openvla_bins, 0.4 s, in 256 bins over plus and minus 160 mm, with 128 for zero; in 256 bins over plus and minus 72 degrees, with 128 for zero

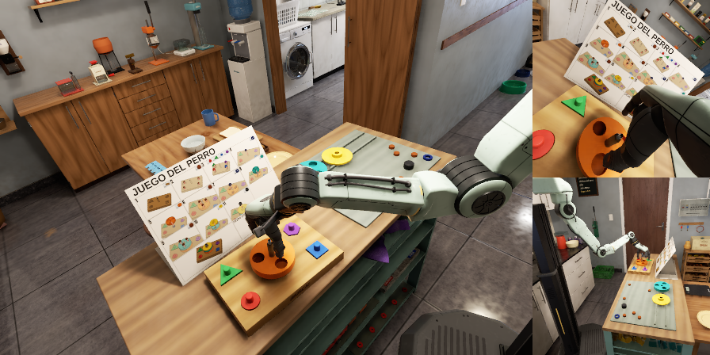R -1 162 769, 11 80 58, -60 -41 68, 59, tips 20 3 149, 19 109 150, 8 53 89, -13 48 80. Base. Camera 1590, -13 -79 -59

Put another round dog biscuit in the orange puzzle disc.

183 84 151 128 133 133 88 129 138 120 129 118 119 128 128 128 128 128 128 128 128 128
